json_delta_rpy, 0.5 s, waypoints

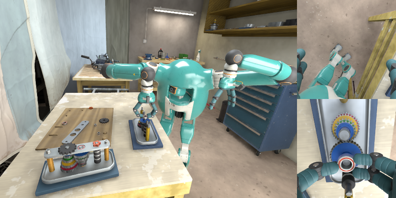R 456 -141 110, 2 1 -100, -48 88 0, 19, tips 0 -20 129, 12 18 131, -12 16 130. L 358 231 218, 0 0 -100, 69 -73 0, 126, tips 0 75 145, 12 -74 147, -12 -74 147. Base. Camera 1170 75 503, -90 -26 -36, -30 95 7

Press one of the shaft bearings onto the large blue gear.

{"right": {"rotation": {"roll": 0.0, "pitch": 0.1, "yaw": 0.0}, "grip": 0.03, "thumb": {"thumb_x": 0.0, "thumb_y": 5.1, "thumb_z": -2.2}, "index": {"index_x": 0.0, "index_y": -5.5, "index_z": -2.2}, "middle": {"middle_x": 0.0, "middle_y": -4.8, "middle_z": -1.8}}, "left": {"position": {"x": 0.3, "y": 0.0, "z": -0.3}}}
